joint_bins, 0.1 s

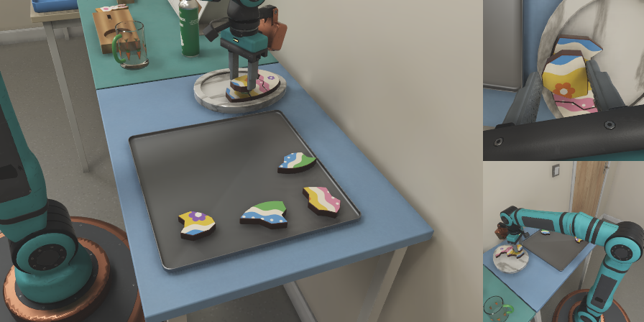R joints -2 -6 110 -1 76 -13, 591 20 74, 0 -1 -100, -28 96 -1, 51. Camera 158 -808 589, 36 68 -64, 89 -45 3

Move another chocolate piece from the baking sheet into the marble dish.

119 131 127 128 127 152 109
